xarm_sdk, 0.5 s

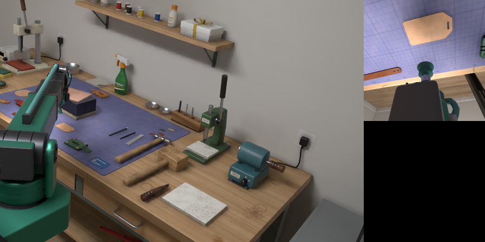R 583 515 964, 0 0 -100, 1 -100 0, 40. Camera -480 -832 1792, 76 49 -43, 59 -79 15
arm.set_servo_cartesian([582.8, 514.6, 964.0, 179.8, -0.1, 0.4])
arm.set_gripper_position(850)

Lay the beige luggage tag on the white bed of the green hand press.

arm.set_servo_cartesian([604.9, 528.6, 900.7, 179.8, -0.1, 0.4])
arm.set_gripper_position(0)
